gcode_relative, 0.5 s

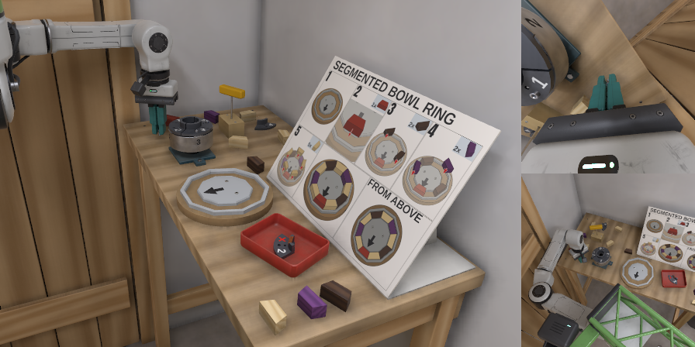R 811 -208 33, 0 0 -100, 19 98 0, 7. Base. Camera -337 -327 527, 87 -11 -48, -11 -99 4

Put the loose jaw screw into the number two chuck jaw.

G91 G1 X-48.5 Y-20.8 Z70.8 A-0.1 B0.1 C-29.6 S0.0
